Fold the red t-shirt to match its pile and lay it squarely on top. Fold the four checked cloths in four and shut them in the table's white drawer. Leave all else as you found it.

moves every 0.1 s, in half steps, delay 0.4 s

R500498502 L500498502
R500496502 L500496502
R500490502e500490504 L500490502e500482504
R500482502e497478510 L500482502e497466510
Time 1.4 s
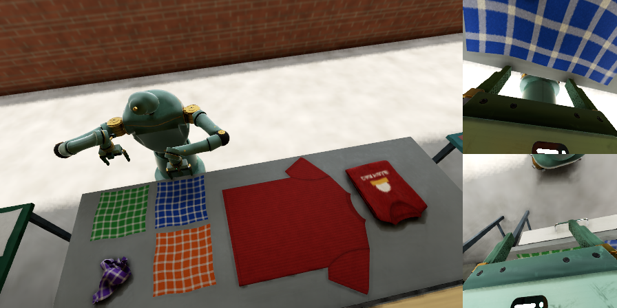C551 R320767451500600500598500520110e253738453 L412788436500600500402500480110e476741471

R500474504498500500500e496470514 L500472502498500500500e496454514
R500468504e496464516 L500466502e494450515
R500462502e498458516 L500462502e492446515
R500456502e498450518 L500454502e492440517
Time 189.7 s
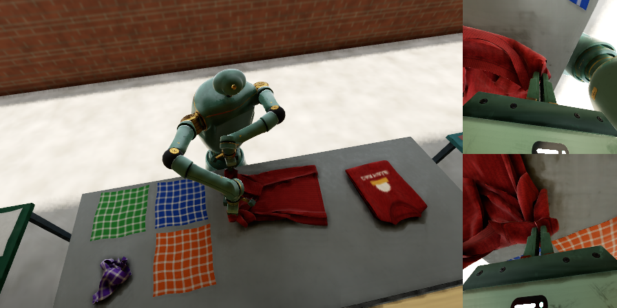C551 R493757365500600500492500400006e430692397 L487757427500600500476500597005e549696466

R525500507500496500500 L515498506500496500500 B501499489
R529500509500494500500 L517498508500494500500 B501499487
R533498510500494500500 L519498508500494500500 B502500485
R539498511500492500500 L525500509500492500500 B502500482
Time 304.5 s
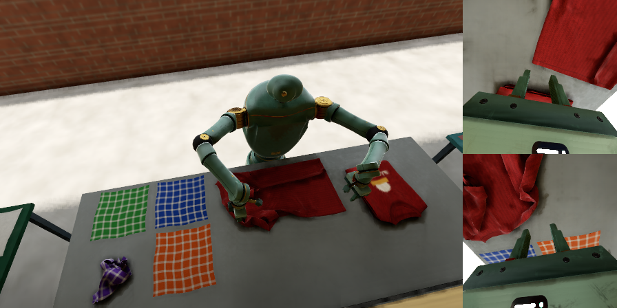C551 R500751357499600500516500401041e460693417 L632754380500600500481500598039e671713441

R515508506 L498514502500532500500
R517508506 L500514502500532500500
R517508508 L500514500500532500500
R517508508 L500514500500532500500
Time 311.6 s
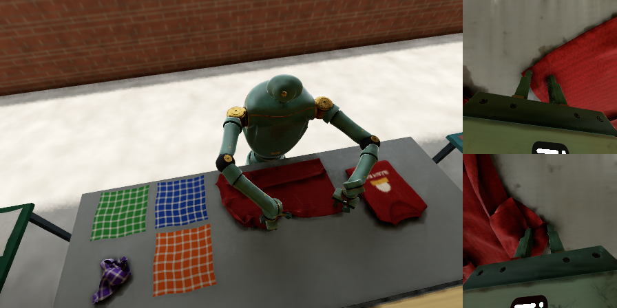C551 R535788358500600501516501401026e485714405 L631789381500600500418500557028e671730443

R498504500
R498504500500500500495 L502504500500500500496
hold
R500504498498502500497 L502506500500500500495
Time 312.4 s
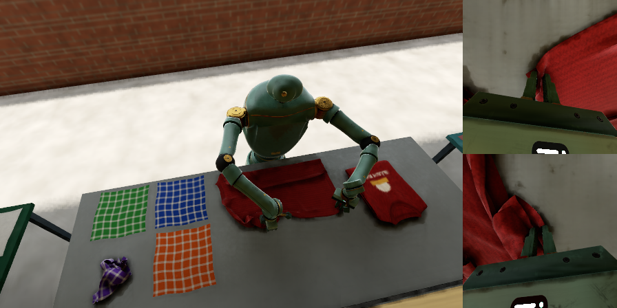C551 R535788358500600500516500401009e484714405 L631789381500600500418500557008e671730443

hold
hold
hold
hold
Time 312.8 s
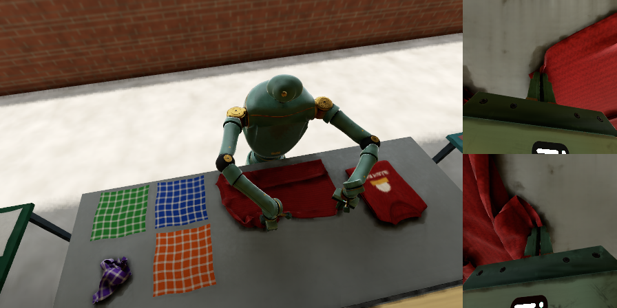C551 R535788358500600500516500401005e484714405 L631789381500600499418500557004e671730443

hold
R500506500
hold
L500506500
R498504500
hold
L500504502
hold
R500506500
hold
L500506500
R498504500
hold
L500504500
hold
R500506500
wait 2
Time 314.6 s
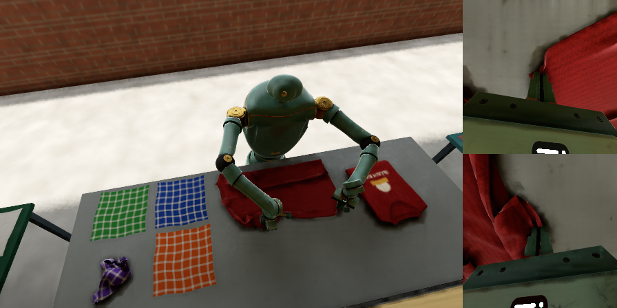C551 R535788358500600500516500401005e484714405 L631789381500600499418500557004e671730443

L500506500
R498504500
hold
L500504500
R500506500
hold
hold
hold
L500506500
R498504500
hold
L500504500
R500506500
hold
hold
hold
L500506500
hold
hold
L500504500
hold
hold
R498504500
L500506500
hold
R500506500
L500504500
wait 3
L500506500
R498504500
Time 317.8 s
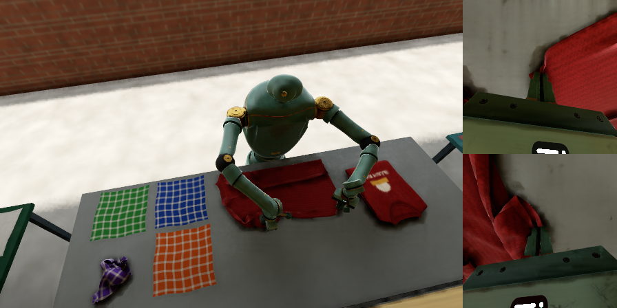C551 R535788358500600500516500401005e484714405 L631789381500600500418500557004e671730443

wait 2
R498494498498500500500 L500500500
R499484494496500500500 L502496500
R496470483494500499500 L502488498
R493464473490500499500 L502482498500500500500
R490472463484500498500 L502484498
R487486454480500496500 L502490496
R488494448480500496500 L503492494
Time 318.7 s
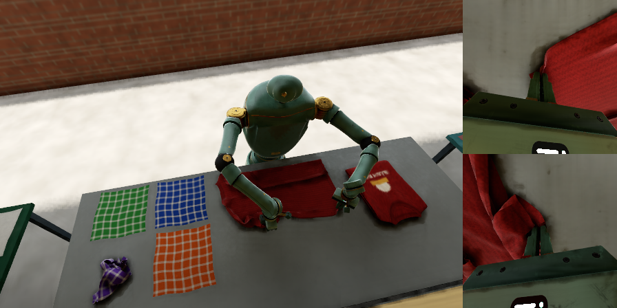C551 R534784355501600497516497401005e483713405 L632787381500600500418500557004e671729443

R486496446482500496500 L501494494
R488496448482500498500 L500496496
R488496448484500498500 L502496496
R488496448486500498500 L502496496
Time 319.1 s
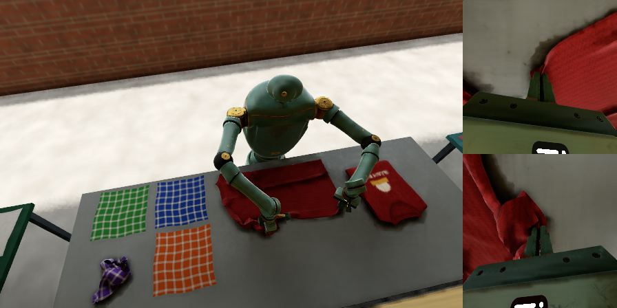C551 R532781347503599486516485402005e482711406 L632785380500600500418500557004e671728442

R488498450486500496500 L502498496
R491498459488500499500 L500498496
R493498471492500499500
R496498485
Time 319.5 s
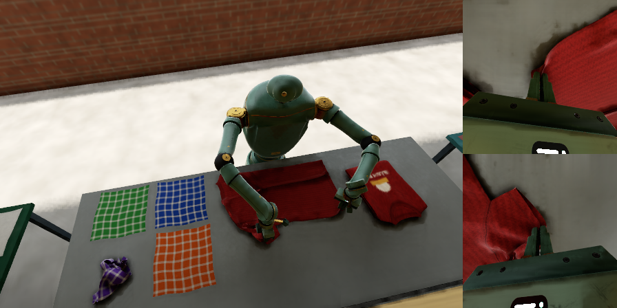C551 R529780336504597475515475404005e484713405 L633784379500600500418500557004e670728442

hold
R500498500498498500500
hold
R500500500498500500500
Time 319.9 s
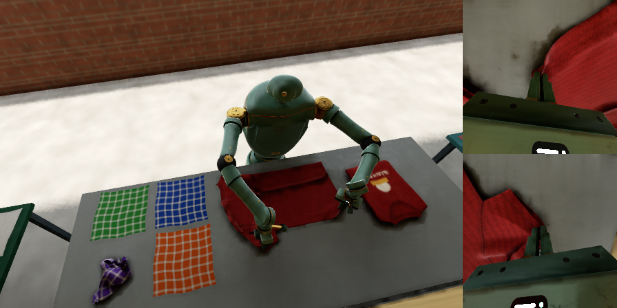C551 R527780329505595470515470406005e486715405 L633784378500600500418500557004e670727441

hold
hold
hold
hold
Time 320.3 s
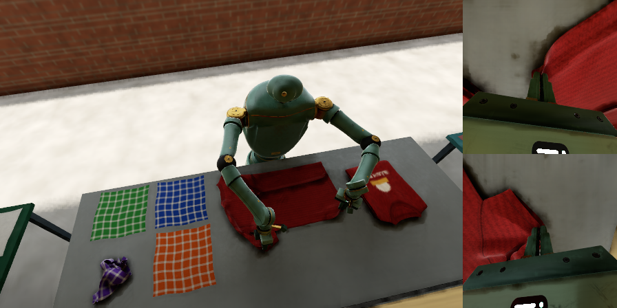C551 R527780329505595469515469406005e486715405 L633784379500600500418500557004e670727441

hold
R494498495 L504498498
R487498486498500500500 L506498497
R480498478 L509496493
R477500471496500500500 L511496491
R481498474 L511496491
R484498480496500500500 L509496495
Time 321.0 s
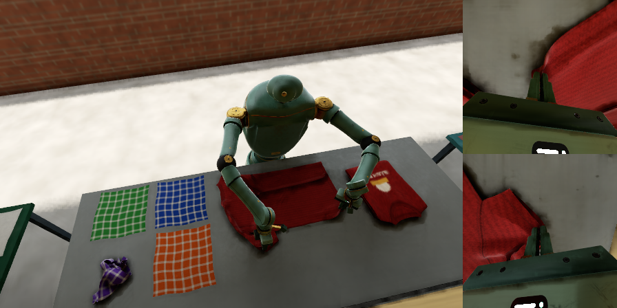C551 R527780328505595469515469406005e486716405 L633784378500600500418500557004e670727441

hold
hold
hold
hold
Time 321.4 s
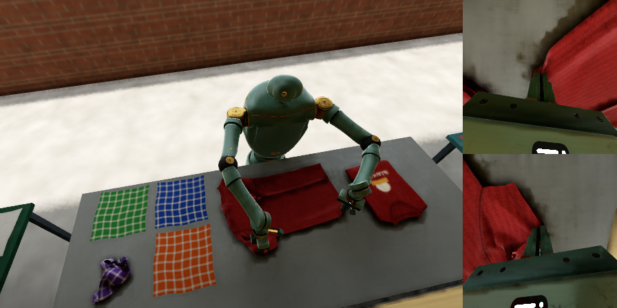C551 R522780322506594467515467407005e488717405 L635784376500600500418500557004e669727441

R500486502 L502496502500504500500
R502472504 L502490502498512500500
R503454510498500500500 L502482504496520502500
R504444519 L499478506494524503500
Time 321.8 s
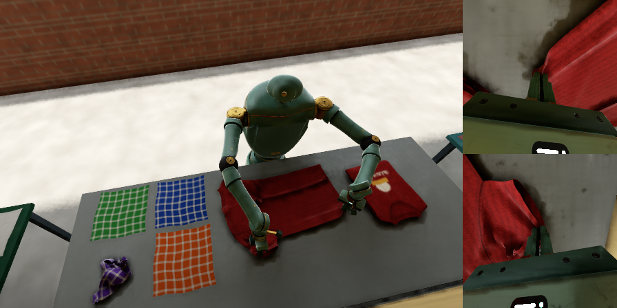C551 R522781322506594467515466407005e488717405 L635784376500600500418500557004e669727441

R503440529498500502500 L497478510494528503500
R500442532 L497480512494530503500
R496446538 L499482512494528501500
R493452543500500498500 L499482512494526501500
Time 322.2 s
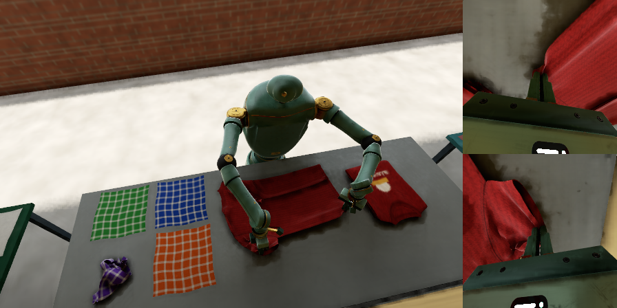C551 R523771325506594466515465407005e484712405 L635780377498600496427501569004e671727443

R492456549 L496484516494524501500
R492460553500500500500 L496486518494524501500
R491466557 L496488518494522501500
R489472559 L496490518494522503500
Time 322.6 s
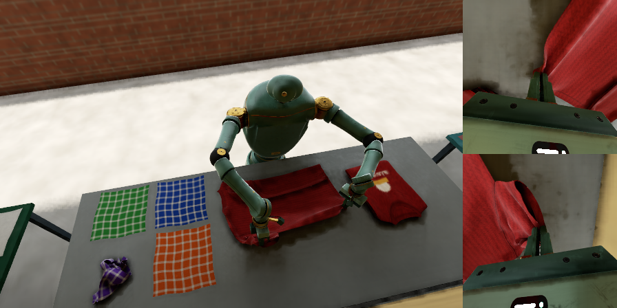C551 R522762331506593465515464408005e476704408 L635777379496600493441503580004e674726446

R489476561 L496492518494522501500
R491480563 L496492518494522501500
R490482565 L498494518492522499500
R488484565500500498500 L496496520492522499500
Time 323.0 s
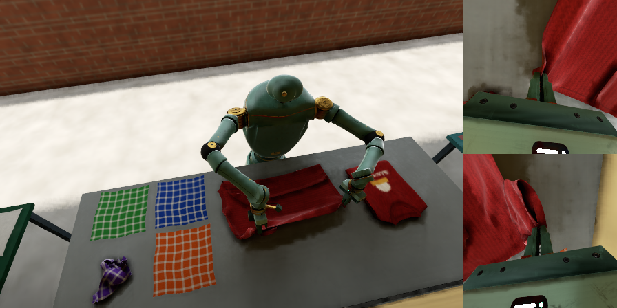C551 R520754343506593464515464408005e466698413 L634775382493599489455507589004e678727450

R488488565 L496496520494520501500
R491490563 L496496520494520501500
R492494553 L498498516496516500500
R493496540 L497498512498512500500
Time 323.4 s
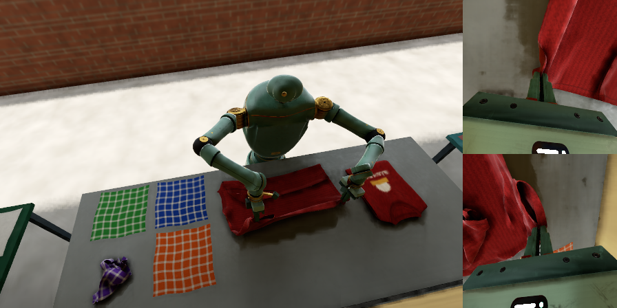C551 R518751356506593464515464408005e457696418 L634774386491598485469512594004e681728454

R495498522
hold
hold
hold
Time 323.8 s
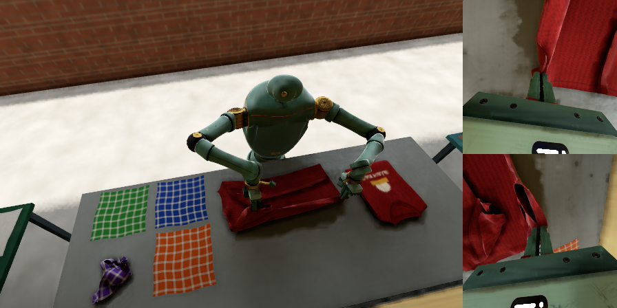C551 R516749366506593464515463408005e451695423 L633773389489598483481515597004e683728457

hold
R500500500 L502500498 B499500500
R502500496 L503500494 B497499501
R503498492 L503498490 B495498502
R501498488 L502496486498502500500 B493498502
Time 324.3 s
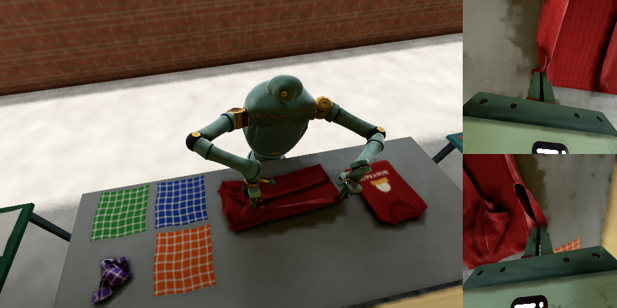C551 R516749367506593464515464408005e451695423 L633773389488598483481515597004e683728457

R502498484500502500500 L502498480 B491497502
R504498482 L505500476 B489496503
R504498480 L505498474500502500500 B488496504
R505500478 L505498472 B486496504
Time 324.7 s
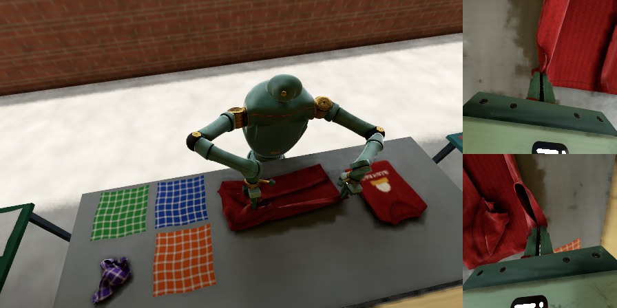C551 R516750367506593465515464408005e452695424 L633773389488598482481515597004e681728458

R507498475498502500500 L508500469 B485495505
R505498474 L508498469 B485495505
R503498474 L506498466498502498500 B485495504
R505500474500502500500 L506500466 B484495504
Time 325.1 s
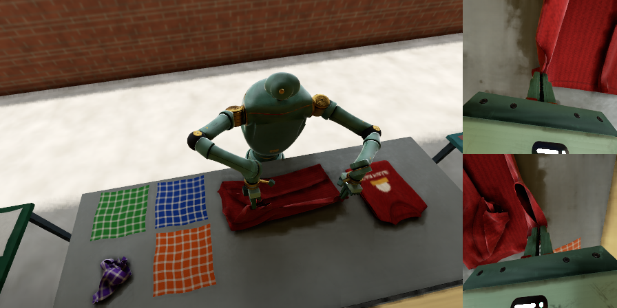C551 R516750367506593465515464408005e453695425 L633773389488598483481515597004e677729460

R505498474 L506498468500502500500 B484495505
R505496476 L507496471 B485495505
R505498478498502502500 L507498471498502500500 B487495504
R502500480 L505500472 B488496503
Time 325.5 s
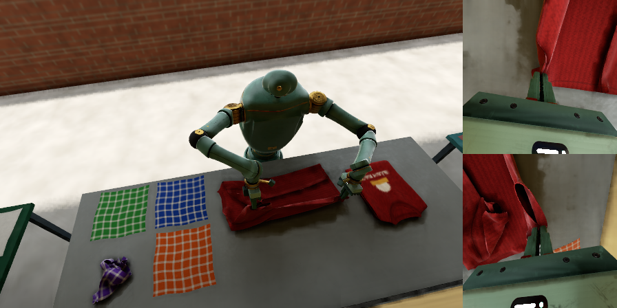C551 R517750367507593465515464408005e455695428 L633773389489598483481515597004e671729464

R502500482500502500500 L505498476 B489497503
R504498486 L504498482 B491497503
R503498490 L504498486500502500500 B493497502
R501500492 L501500490 B495498501
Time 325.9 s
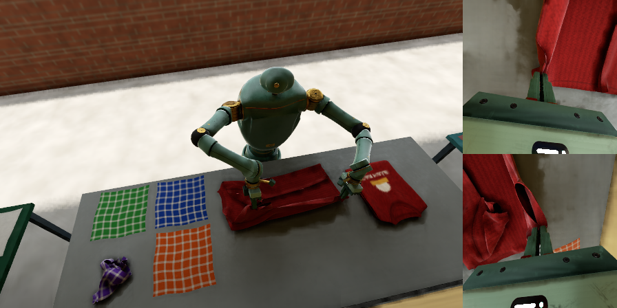C551 R516750367506593464515464408005e456695430 L633773389488598483481515597004e666729466

R500498496 B497499501
L502498500
L502500500
R498500500
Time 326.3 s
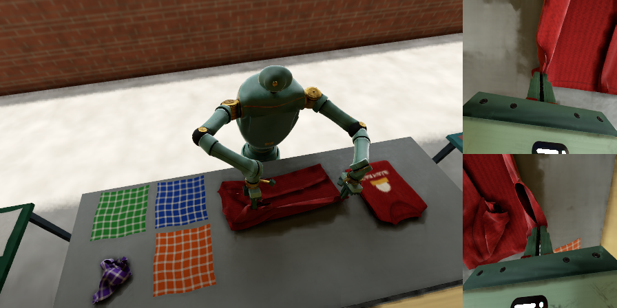C551 R516750367506593465515464408005e457696432 L633773389488598483481515597004e662729467

hold
hold
hold
hold
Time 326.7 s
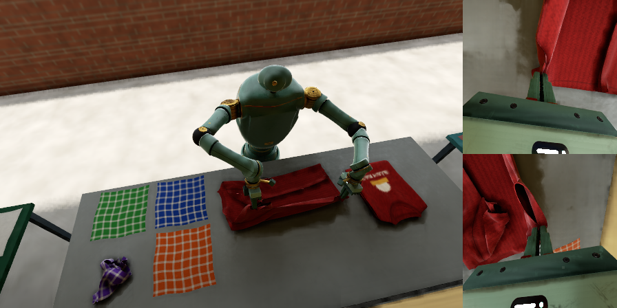C551 R517750367506593465515464408005e457696432 L633773389488598483481515597004e662729468

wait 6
R498498514 L500498504498504500500
R497500530 L499500508496510500500
R492502549 L499500512494516499500
R489504561 L500502514492522499500
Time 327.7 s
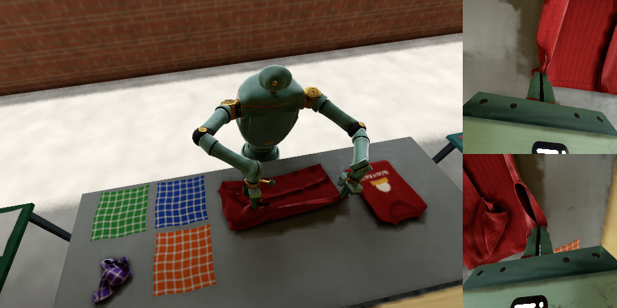C551 R517750367506593465515464408005e457696432 L633773389488598483481515597004e662729468

R488508565500502500500 L498504514490524499500
R490512565 L498506516490524499500
R490516565 L498506516490526499500
R488520565500500498500 L498510516490528499500
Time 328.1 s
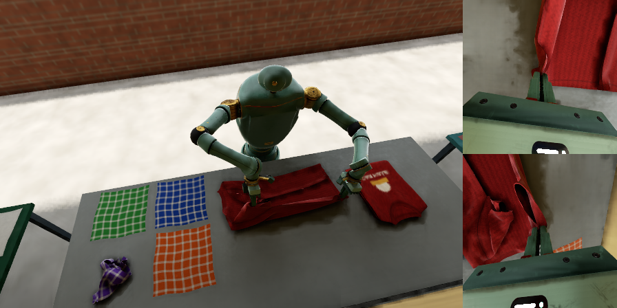C551 R515750376506593464515464408005e452695435 L633774391486597480491519598004e664731471

R489526561 L498512514490526499500
R489534557 L498512514490524497500
R492542551 L496514514488524497500
R493546547 L497516512488526497500
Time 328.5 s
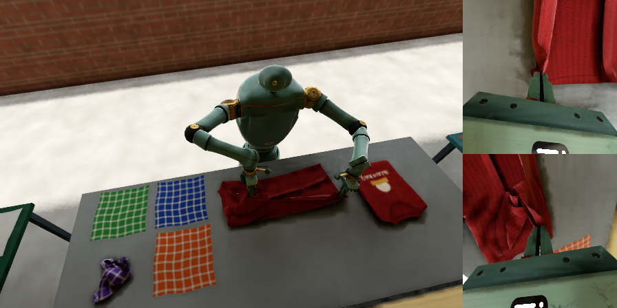C551 R513754389506593464514463408005e445697439 L633775394483596476510526596004e667733475

R493550541500500500500 L499520510488528497500
R494556536 L499520508486528496500
R495560528 L499520508486528496500
R495558522 L499520506487528494500
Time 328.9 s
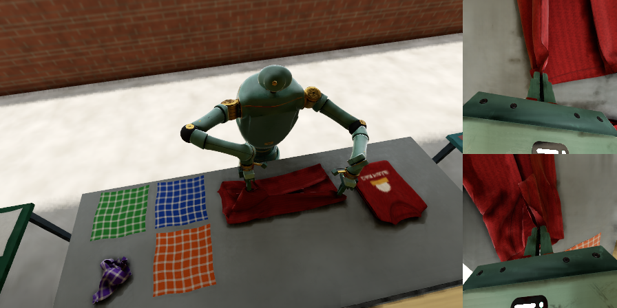C551 R512761398506593464514463408005e440701441 L632778396481594472525533591004e670737480

R496548516 L498518504490522497500
R497536510 L500514502492516497500
R500520504
hold
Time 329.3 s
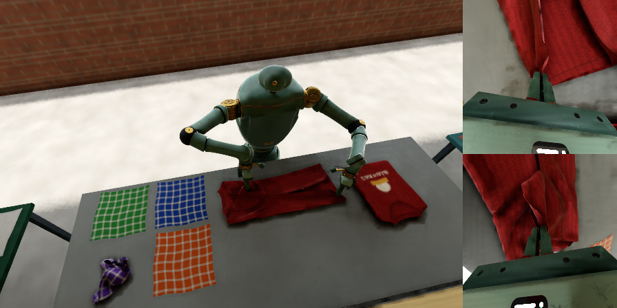C551 R511773405506593463514463408005e439707441 L632783398477592467544539581004e671740484

hold
hold
R500496500
R501488492498500500500
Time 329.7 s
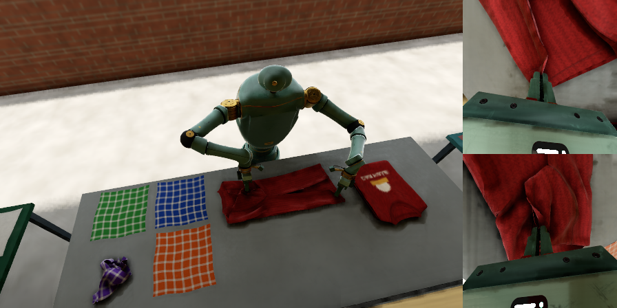C551 R510780406506593463514463408005e439709441 L632785398476591465552542574004e671742485

R504478482
R507464471e509478495
R510454463e513472493
R511452457e517472492
R511454453
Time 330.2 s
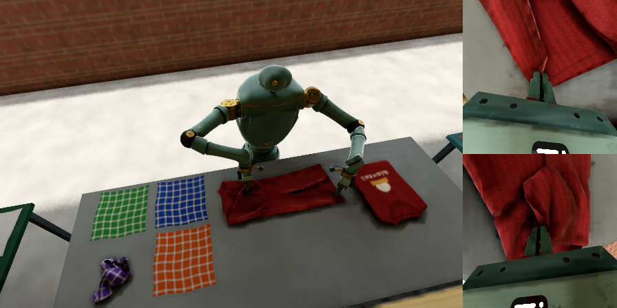C551 R510777404506593463514462408005e439708441 L632785398476591465552542574004e671742485

R512458449
R514462447
R514464445
R514468447498500500500
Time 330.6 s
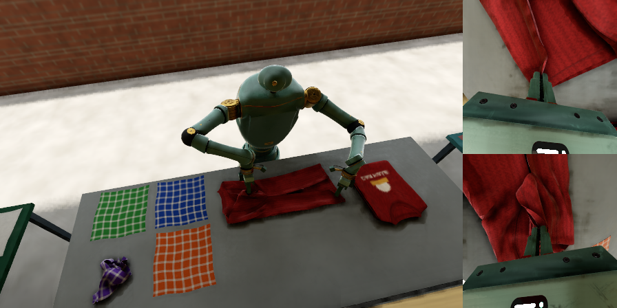C551 R513768396506593463514462408005e443703439 L632785398476591465552542574004e671742485

R514482463
R512498487
R504520515
R498534536
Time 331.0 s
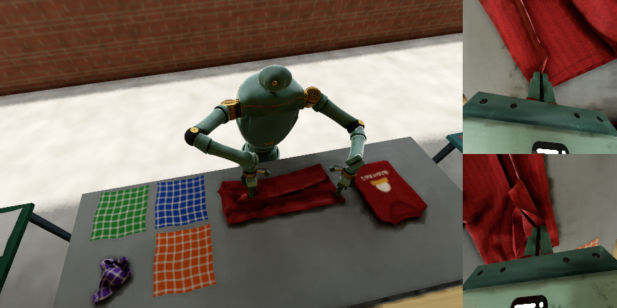C551 R516760384507593463514462408005e448700436 L632785398476591465552542574004e671742485

R495546546
R497550546498500500500
R497552540496498500500
R496552536496498498500
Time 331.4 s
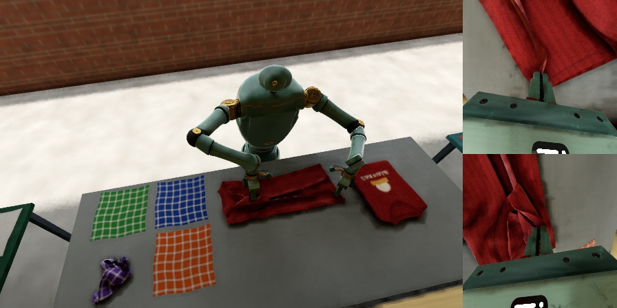C551 R517764386507593463514462409005e448701435 L632785398476591465552542574004e671742485

R497544528496500498500
R498534520
R499518510
hold
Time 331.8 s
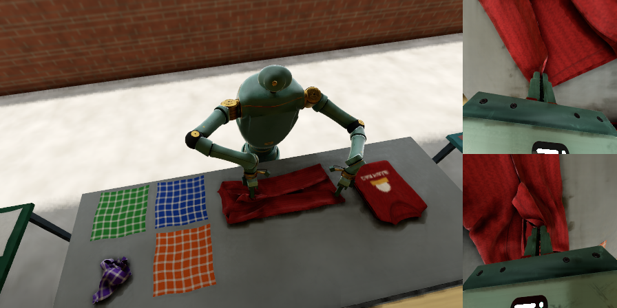C551 R516775394507592461515460410005e446707436 L632785398476591465552542574004e671742485

hold
R500498500
hold
hold
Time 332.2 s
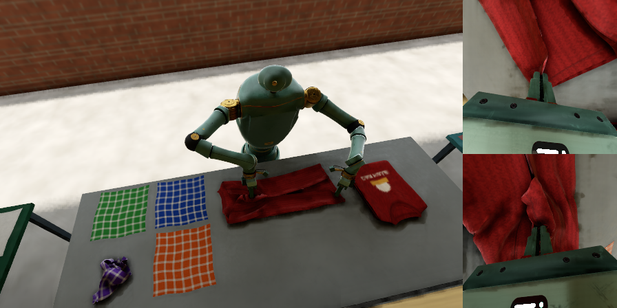C551 R516780396507591460514459410005e445709436 L632785398476591465552542574004e671742485

R497500508498500500500
R494500513
R492502521496500500500
R489504525496500500500
R489504523496500500500
R492502517
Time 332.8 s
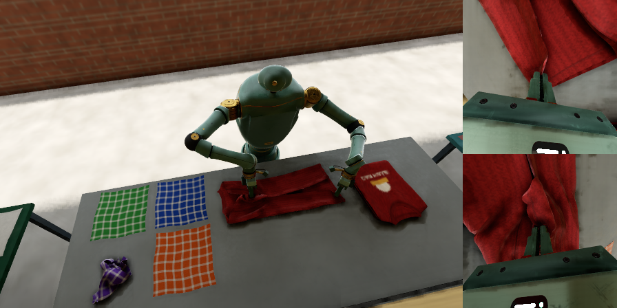C551 R515780397507591459514458410005e444709437 L632785398476591465552542574004e671742485

hold
R498500504
hold
hold
